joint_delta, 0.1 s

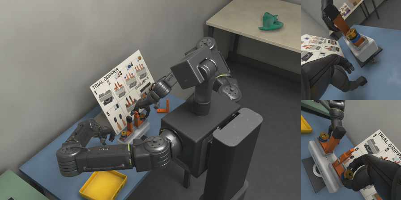R joints 105 39 -120 129 48 -52 76, 437 -61 905, -1 -1 -100, 86 51 -2, 25, tips 14 22 104, 21 59 105, 5 59 105, -8 34 48, -18 34 43. L joints 82 51 -106 100 108 -39 -45, 480 137 826, 0 0 -100, -17 99 0, 28, tips 12 -19 104, 20 -60 105, 6 -59 105, -8 -34 55, -18 -33 49. Torso joints 686. Base. Camera -456 753 2035, 55 -53 -65, -70 -71 -1

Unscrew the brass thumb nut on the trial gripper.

R490390524499516246868503t500498500i500501500m500501500r500501500l500500500 L500501500500501499499499t500500500i500500500m500500500r500500500l500500499 B500500500
